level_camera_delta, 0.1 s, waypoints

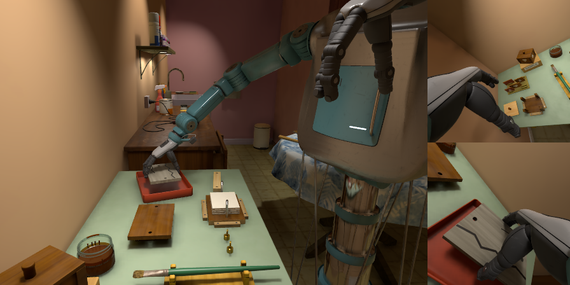R -196 420 1010, 1 100 -2, -93 0 -36, 96, tips 15 -13 122, 21 112 120, 5 110 124. L 179 25 348, 0 100 0, 88 0 47, 96, tips 15 12 123, 21 -106 124, 4 -106 125. Base. Camera 1279, 0 28 96, 100 -1 0

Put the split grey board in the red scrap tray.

R500514499500500500499t499517503i500487504m500485502 L500501500500500500500 B500500500
